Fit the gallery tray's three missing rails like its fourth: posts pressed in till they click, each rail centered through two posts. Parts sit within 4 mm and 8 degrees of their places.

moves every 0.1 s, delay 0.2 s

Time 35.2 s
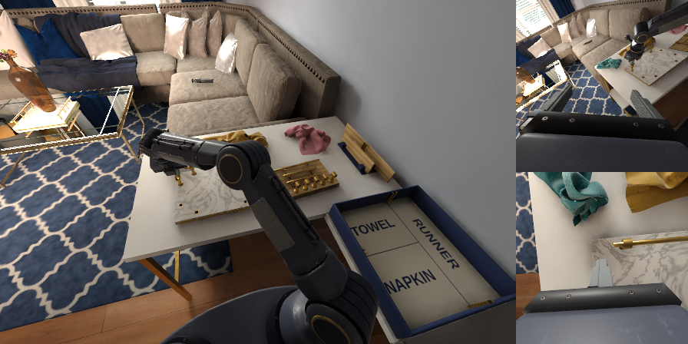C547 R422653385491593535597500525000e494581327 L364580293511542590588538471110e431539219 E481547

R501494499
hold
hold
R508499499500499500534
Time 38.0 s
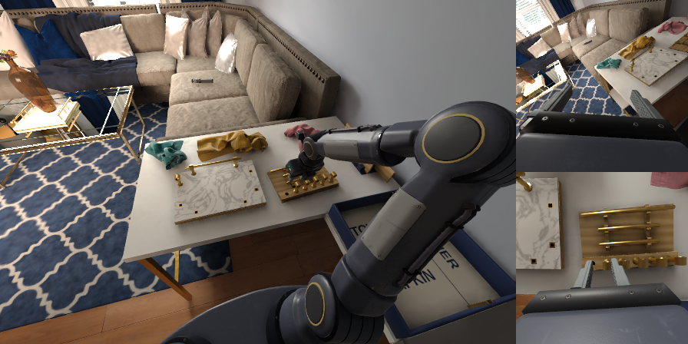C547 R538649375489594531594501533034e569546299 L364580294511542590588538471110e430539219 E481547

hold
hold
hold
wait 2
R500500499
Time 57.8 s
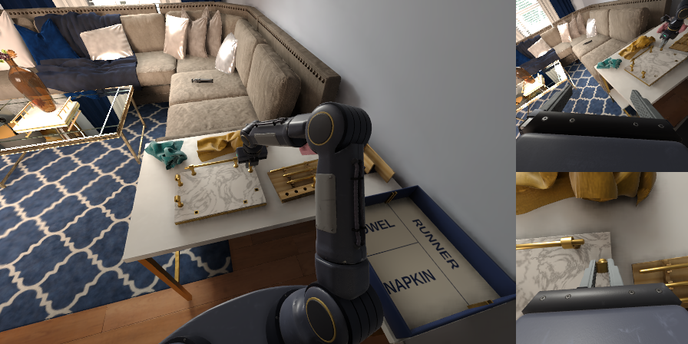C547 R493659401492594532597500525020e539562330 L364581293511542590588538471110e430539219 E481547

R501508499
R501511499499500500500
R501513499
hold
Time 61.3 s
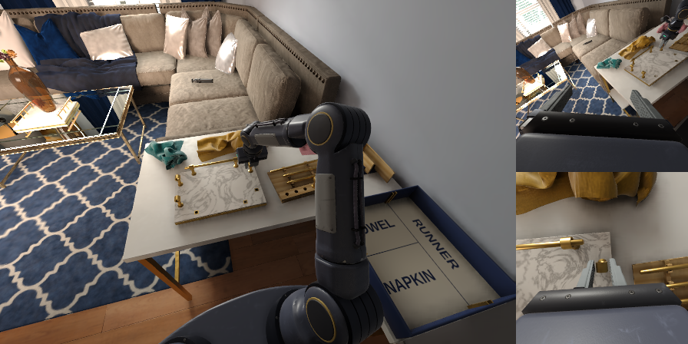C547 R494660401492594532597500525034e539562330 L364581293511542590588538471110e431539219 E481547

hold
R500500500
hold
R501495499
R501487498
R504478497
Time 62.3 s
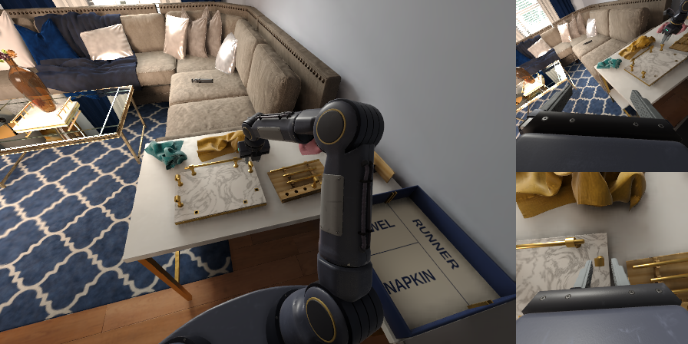C547 R496650400492594532597500526034e542559326 L364581293511542590588538471110e431539219 E481547

R554498483499498500500
R554501482499498500500
R554501482500498500500
R554500482500498500500
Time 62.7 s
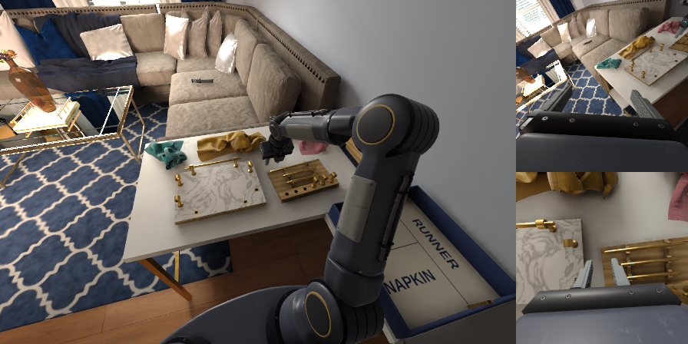C547 R518647394490595531596500529034e555553317 L364581293511542590588538471110e430539219 E481547

R554500482499498499500
R553501482499498499500
R552501483499498500500
R544503486
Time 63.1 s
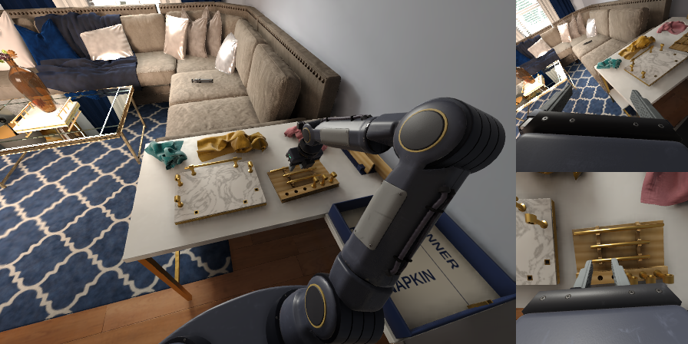C547 R541648386490595530595500532034e566549307 L364581293511542590588538471110e430539219 E481547

R531506489500499500500
R517507493500499499500
R508504497
hold
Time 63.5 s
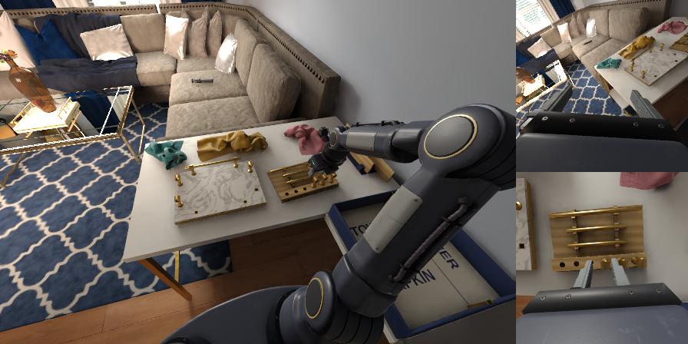C547 R557650381489595530594500534034e572548301 L364581294511542590588538471110e430539219 E481547

hold
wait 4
R499500500
hold
R500499499
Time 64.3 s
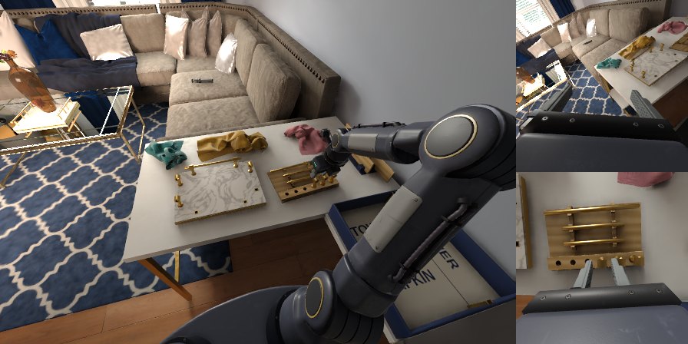C547 R558650380490595529594500534034e572548301 L364581294511542590588538471110e430539219 E481547

hold
hold
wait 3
R500504499
R500509499
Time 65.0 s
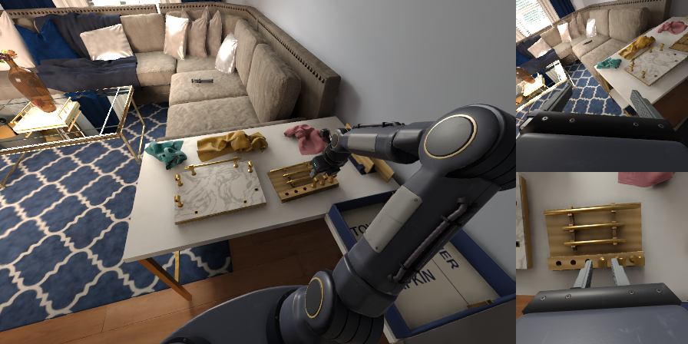C547 R558651380490595529594500534034e572548301 L364581294511542590588538471110e430539219 E481547

R501515500
R501519500
R501517499
R500511499
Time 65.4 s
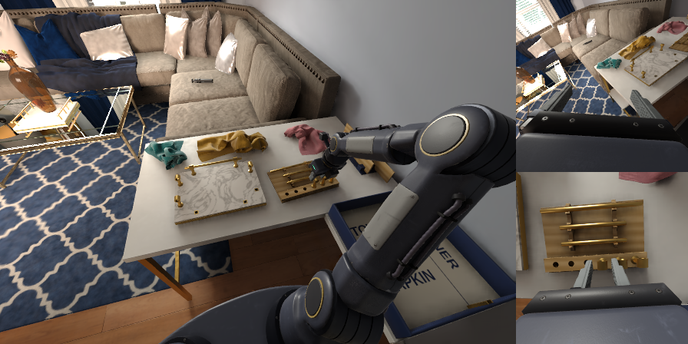C547 R558655381490595529594500534034e572549303 L364581294511542590588538471110e430539219 E481547

hold
R500501499
hold
R501499499500500500466
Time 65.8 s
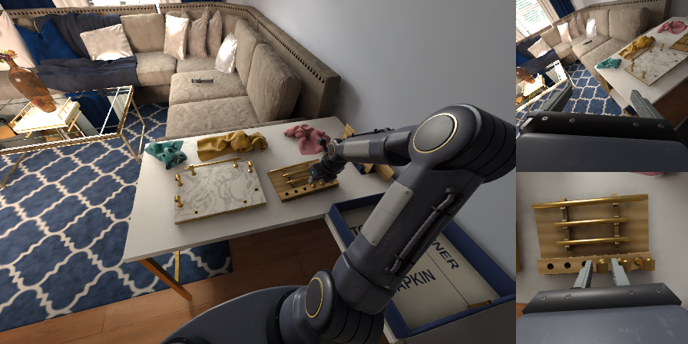C547 R558660381490595530594500534034e573551306 L364581294511542590588538471110e430539219 E481547

hold
hold
hold
hold
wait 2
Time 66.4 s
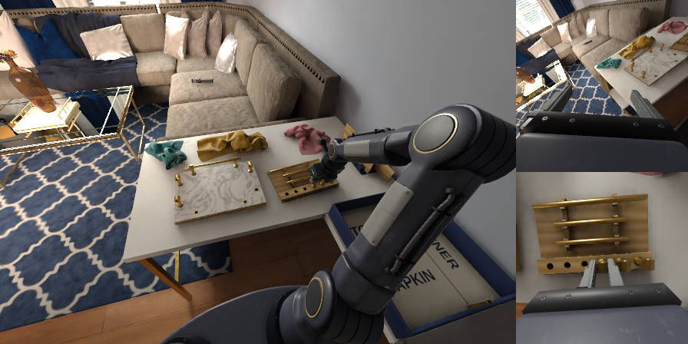C547 R558660381490595529594500534021e573551306 L364581294511542590588538471110e430539219 E481547

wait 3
R500493499
R498486499
R489481499
R478481498500501500500
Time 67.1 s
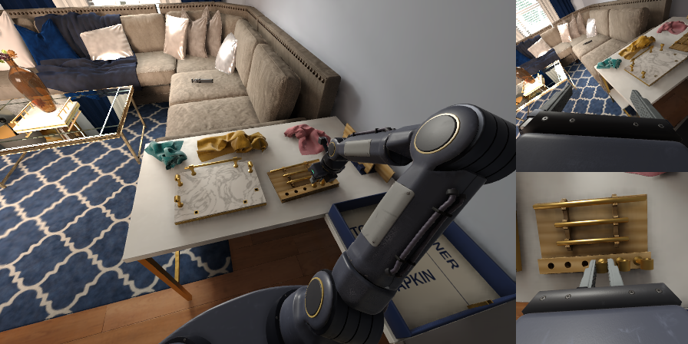C547 R558658380490595529594500534020e573551305 L364581294511542590588538471110e430539219 E481547

R462487496500502500500
R450494495500502500500
R443499495500502500500
R443500495500502501500
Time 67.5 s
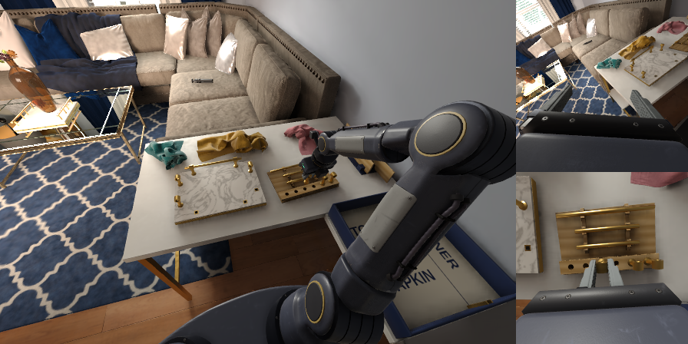C547 R546652380490595530595500532020e569548303 L364581294511542590588538471110e430539219 E481547

R443500495500503501500
R445500495500503500500
R445500495500502500500e475503515
R449501496500502500500
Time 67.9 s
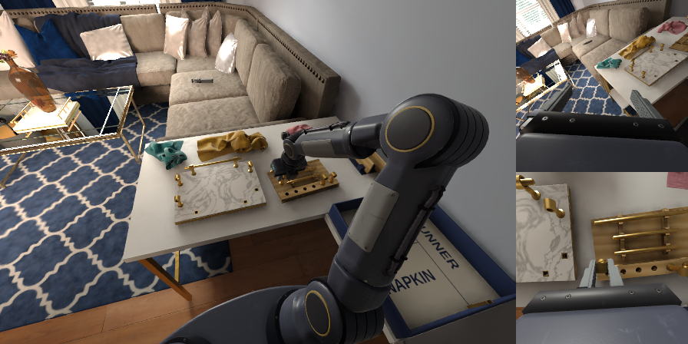C547 R522652378491595530596500528020e560547307 L364581294511542590588538471110e430539219 E481547

R461503496500502501500
R473505497
R486505498
hold
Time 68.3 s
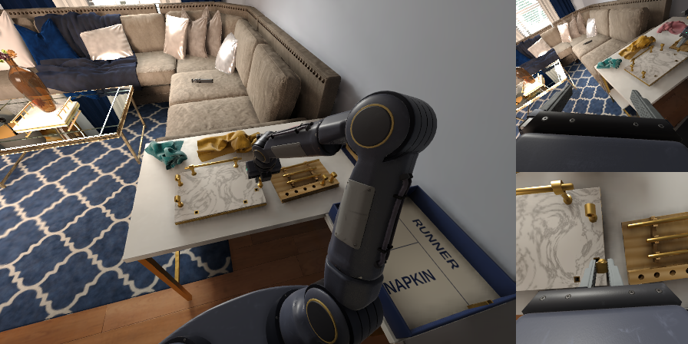C547 R502653376492595530597500526020e550549313 L364581293511542590588538471110e430539219 E481547

R501500499
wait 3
R501500500500501500500
hold
R500499499
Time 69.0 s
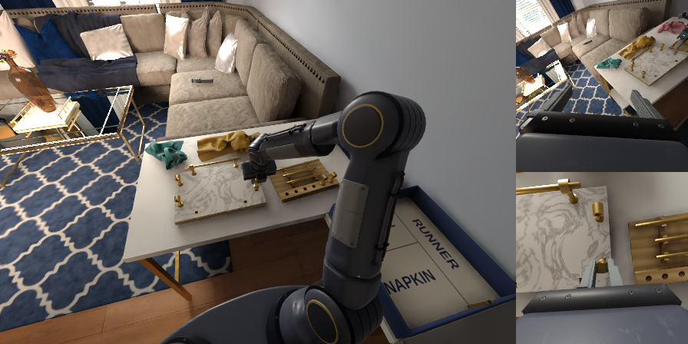C547 R500655376492595530597500526020e547550315 L364581293511542590588538471110e430539219 E481547

hold
hold
R501500500
R501502500
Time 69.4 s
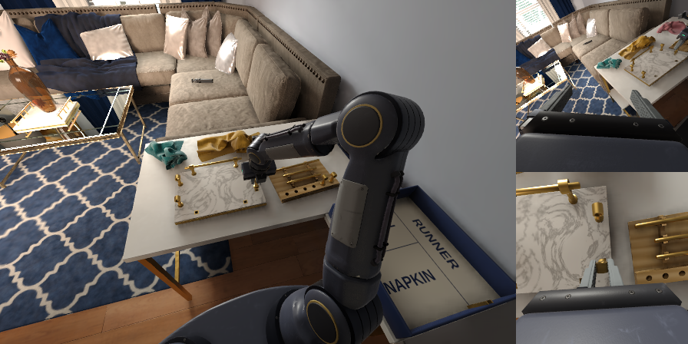C547 R500655376492595530597500525020e547550315 L364581293511542590588538471110e430539219 E481547

R501504499
R501505499
R501505499
R501504499
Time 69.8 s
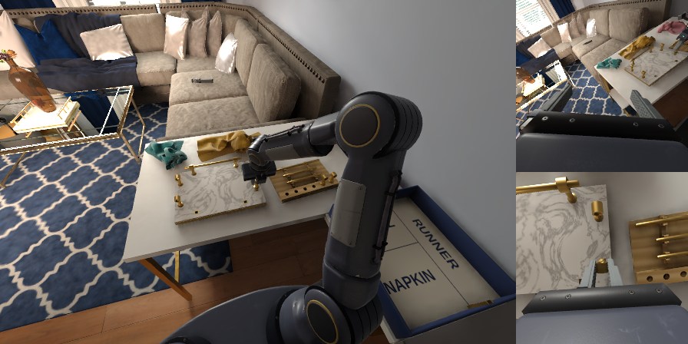C547 R500656376492595530597500525020e546550315 L364581293511542590588538471110e430539219 E481547

R501504499
R500505499
R500506499
R500505500
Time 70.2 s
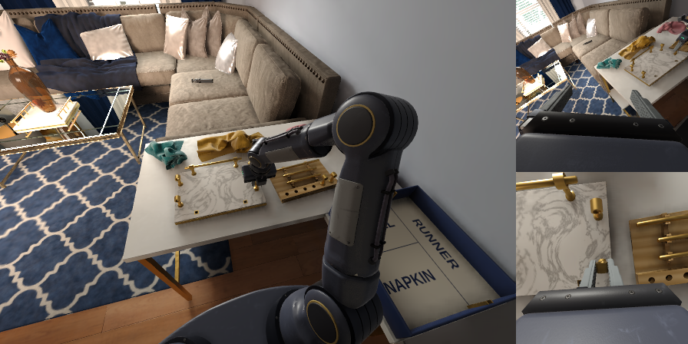C547 R500658376492595530597500525020e545550316 L364581293511542590588538471110e430539219 E481547

R501505500
R501507500
R501510499
R501512499
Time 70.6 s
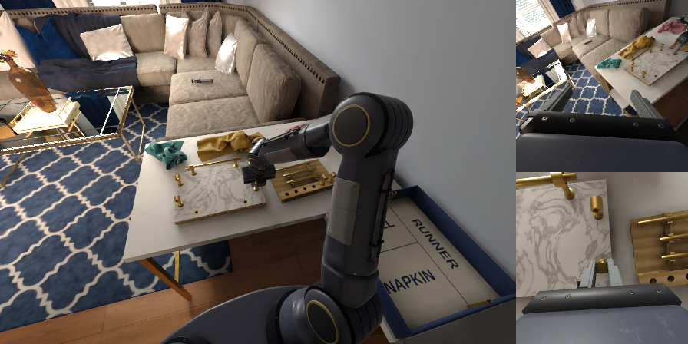C547 R500660377492595530597500525020e545551317 L364581294511542590588538471110e430539219 E481547

R501513499
R501500500499500500500
R501499499
hold
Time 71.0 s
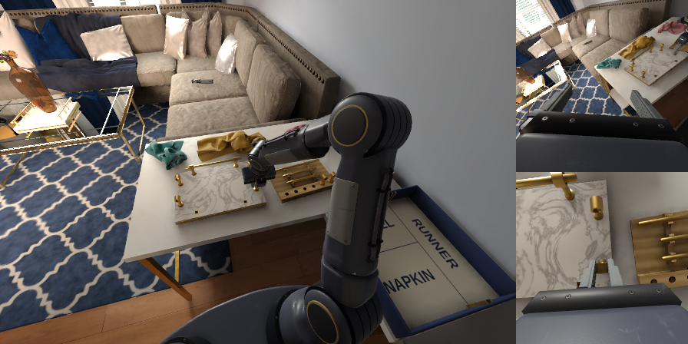C547 R500660377492595531597500525021e544551318 L364581294511542590588538471110e430539220 E481547

hold
hold
hold
R501499499499500499500
hold
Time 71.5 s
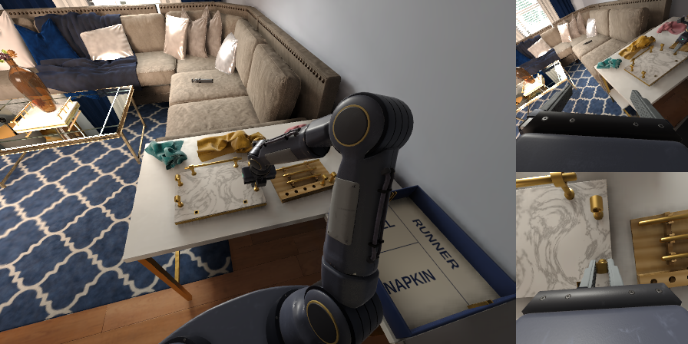C547 R500660376492595530597500525020e545551317 L364581293511542590588538471110e430539219 E481547

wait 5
R502499499
hold
hold
R502498499
R502497499
hold
hold
hold
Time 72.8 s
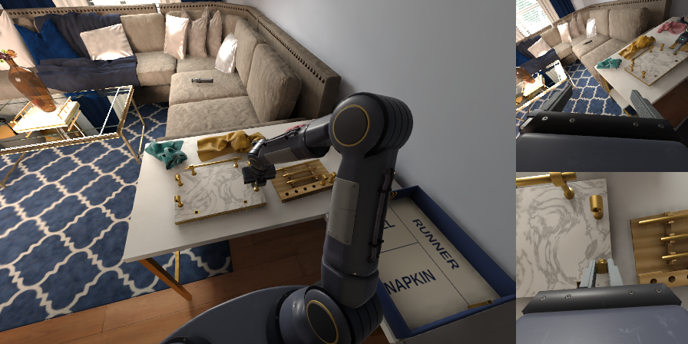C547 R500660376492595530597500525020e545551317 L364581293511542590588538471110e431539219 E481547

hold
hold
R501499499
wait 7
R501499499500500500514
hold
hold
hold
hold
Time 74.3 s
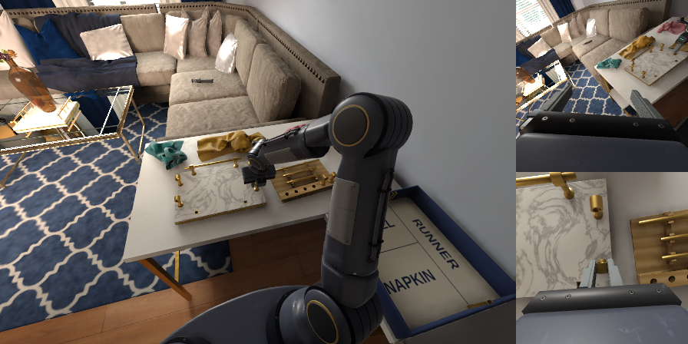C547 R500660376492595530597500525027e545551317 L364581293511542590588538471110e430539219 E481547

R500500500
hold
hold
R501498499
R501492499
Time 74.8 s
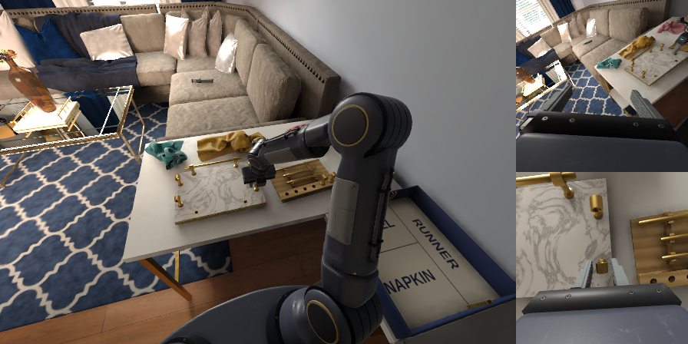C547 R500660377492595530597500525034e544551317 L364581293511542590588538471110e430539219 E481547

R502483499
R506471499501499500500
R513464500
R529467502500499500500
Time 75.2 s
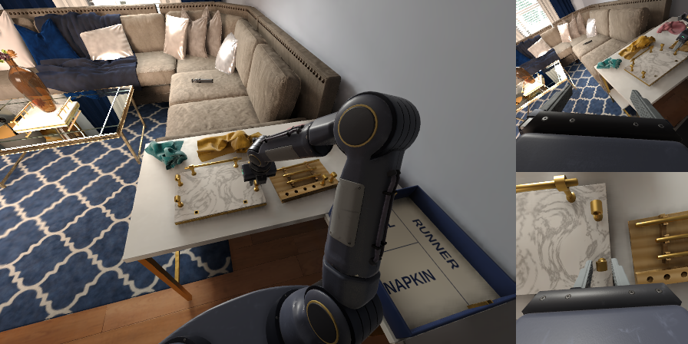C547 R500655376492595530597500525034e546550315 L364581293511542590588538471110e430539219 E481547

R545477505500498500500
R554489506
R557496505500498500500
R557501505500498500500
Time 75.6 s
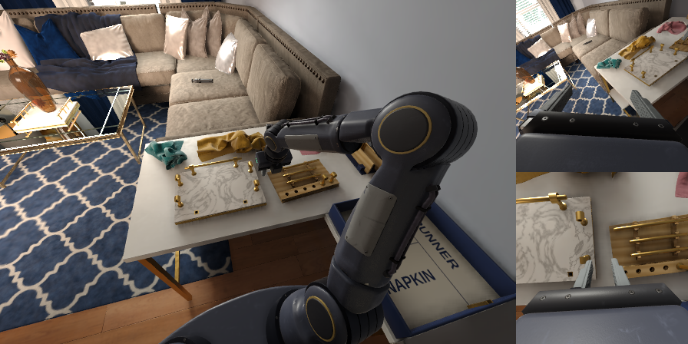C547 R514643378492595530596500527034e556546307 L364581293511542590588538471110e430539219 E481547

R557504506501498500500
R557506506501498500500
R557507506501497500500
R557507505
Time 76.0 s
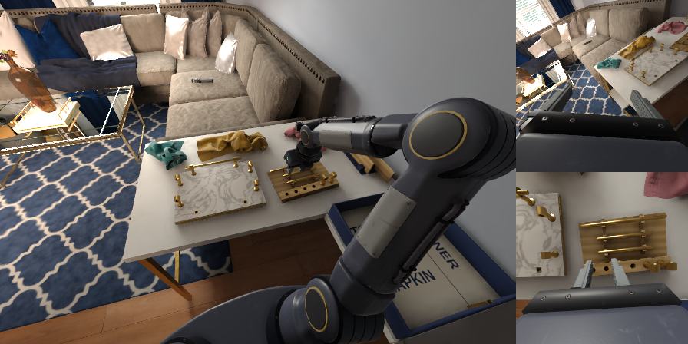C547 R539644381490595530595500530034e565546301 L364581294511542590588538471110e430539219 E481547

R555507505500498500500
R543508504500498500500
R531509503
R516507501
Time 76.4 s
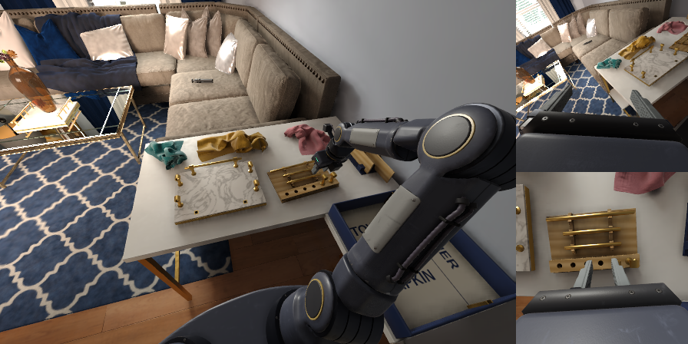C547 R562647383489595531594500533034e571548300 L364581294511542590588538471110e430539219 E481547

R506505500
hold
hold
hold
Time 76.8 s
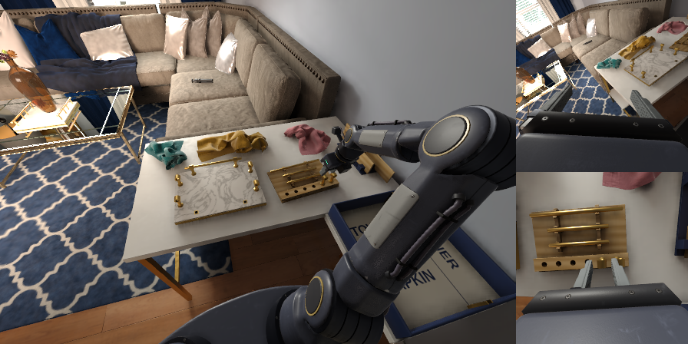C547 R568651384489595531594500534034e573549302 L364581294511542590588538471110e430539219 E481547

hold
hold
R499499499
hold
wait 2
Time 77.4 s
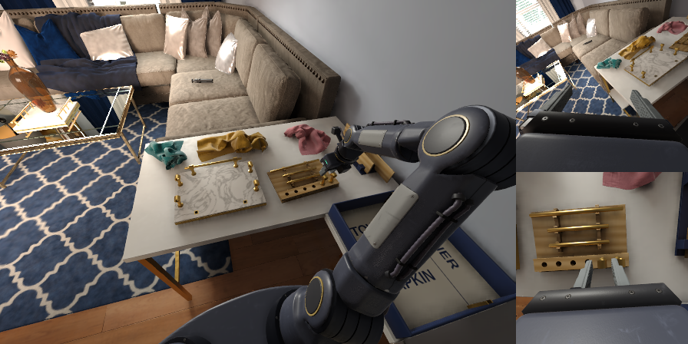C547 R568650384489595531594500534034e573549302 L364581294511542590588538471110e430539219 E481547

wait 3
R500503499
R500508499
R500515499
R500519499
R500517499
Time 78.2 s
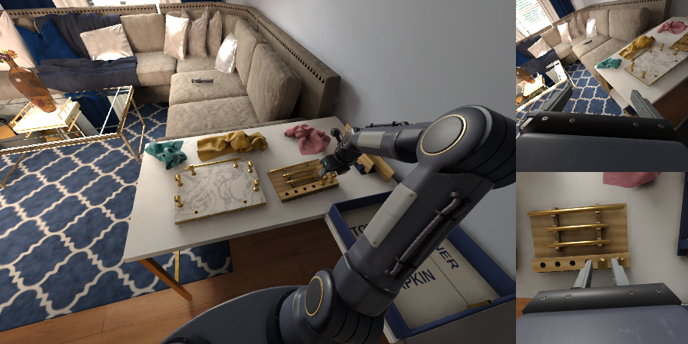C547 R568653384489595531594500534034e573550303 L364581294511542590588538471110e430539219 E481547

R501511500
R501505499
hold
R500499499
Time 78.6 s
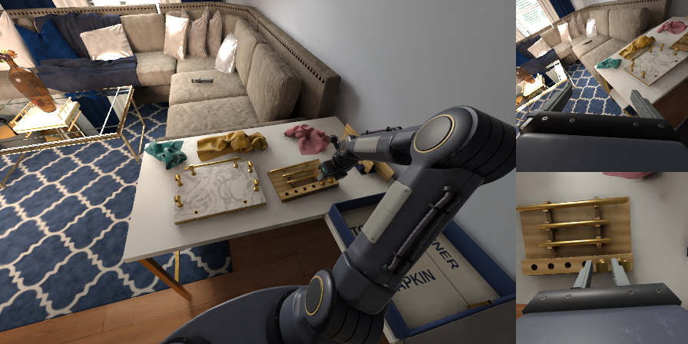C547 R568660384489595530594500534034e574552307 L364581294511542590588538471110e430539219 E481547

R500499500500500500466
hold
R500499499
hold
hold
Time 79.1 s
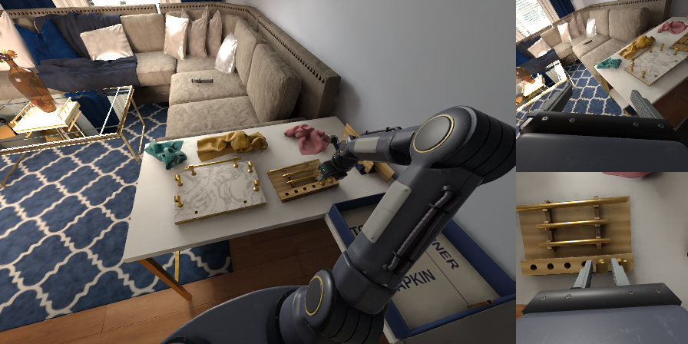C547 R568660384489595530594500534034e574553307 L364581294511542590588538471110e430539219 E481547

hold
hold
hold
R500493499
R498486499500499500500
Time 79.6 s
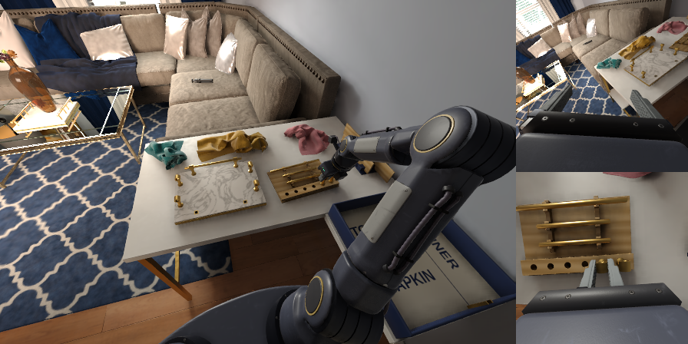C547 R568660384489595530594500534020e574552307 L364581294511542590588538471110e430539219 E481547

R490481497500496500500
R478481493500492500500
R462487489500487500500
R450494485500482500500
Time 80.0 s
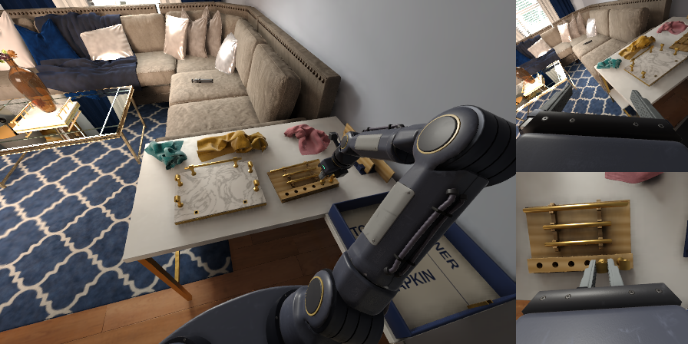C547 R566655383488595530593500536020e573551304 L364581294511542590588538471110e430539219 E481547

R445498484500481500500
R444499484500481500500
R443500484500481501500
R444500483500481501500
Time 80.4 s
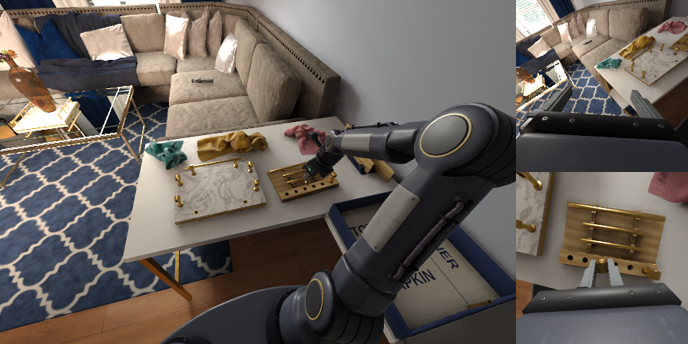C547 R547652378482595527582500557020e571548302 L364581294511542590588538471110e430539219 E481547

R444500483500481500500
R443499483500480500500
R444499484500481501500
R444499484500481501500
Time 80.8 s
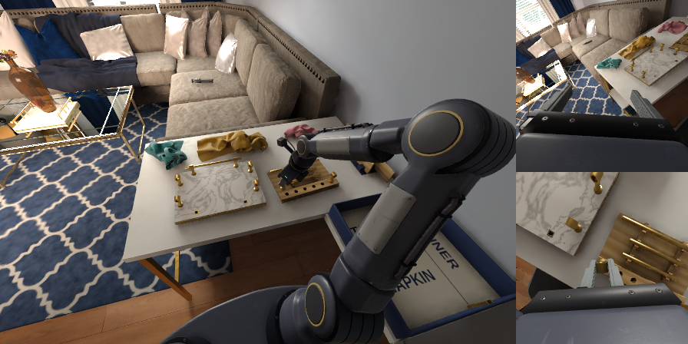C547 R522652371475595520563500578020e567548305 L364581294511542590588538471110e430539219 E481547

R444500483500481500500e485508520
R446500483500481500500
R444499483500480501500
R445499483500481501500
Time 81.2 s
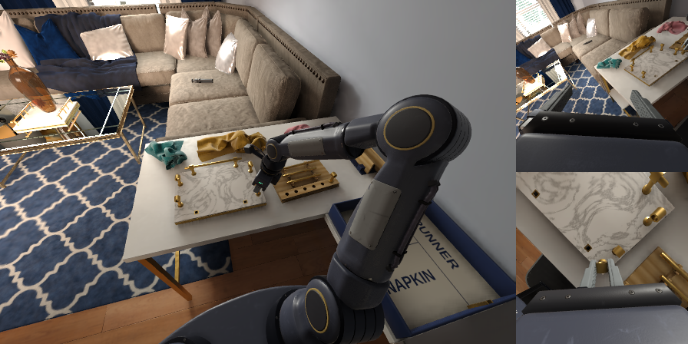C547 R498652365470595512539500592020e561551313 L364581294511542590588538471110e430539219 E481547

R445499483500481500500
R445499483500481500500
R445500483500481501500
R447500484500482501500
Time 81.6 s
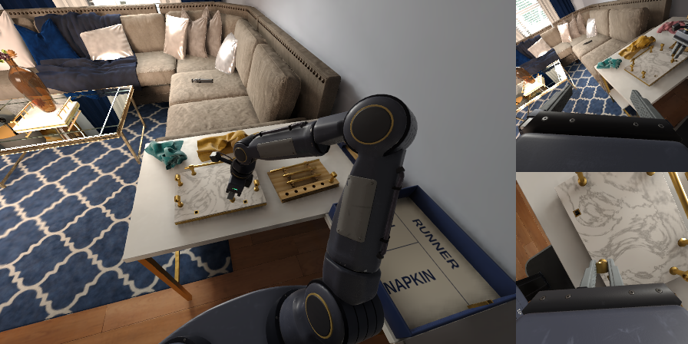C547 R474652358468595503511500599020e550555322 L364581293511542590588538471110e430539219 E481547

R452501485500483500500
R460502487501486500500
R476504492501491501500
R489504496500496501500
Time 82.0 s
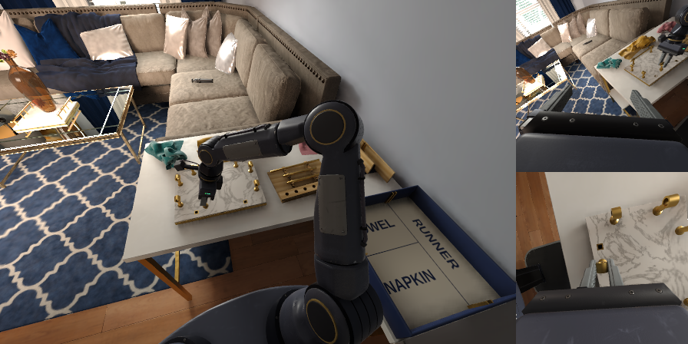C547 R451653351469595494483501599020e535562329 L364581293511542590588538471110e431539219 E481547

R497503499
hold
hold
hold
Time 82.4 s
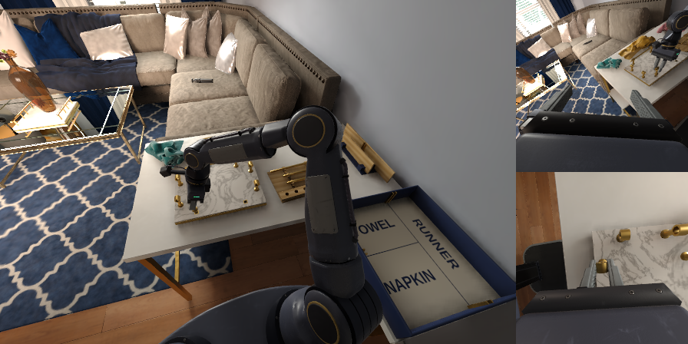C547 R444655349469595491475500597020e529565332 L364581293511542590588538471110e431539219 E481547

hold
hold
R503499500
hold
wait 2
